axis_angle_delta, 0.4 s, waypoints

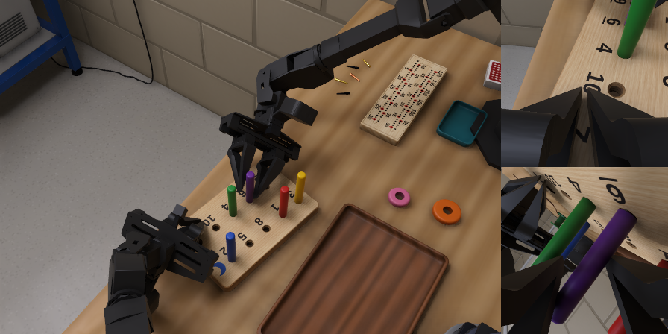R 408 -39 65, -38 88 -28, -61 -46 -65, 31. L 449 52 30, 10 -75 -65, -100 -8 -5, 4. Camera 132 341 771, 34 -48 -81, -82 -58 -1

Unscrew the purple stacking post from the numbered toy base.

right position: 0.0 0.2 0.0; rotation: -0.19 -0.29 0.94 7.6; gripper: 2.1
left position: 0.0 0.0 0.0; rotation: 0.38 0.20 -0.90 0.2; gripper: 0.4
